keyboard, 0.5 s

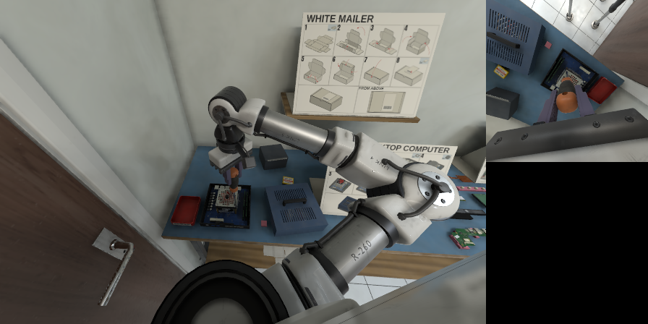R -29 378 316, 0 100 0, -72 0 -69, 31. Base. Head -16 45. Camera 622, 0 71 71, 100 0 0

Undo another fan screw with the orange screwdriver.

> a1 r17 e23 x10
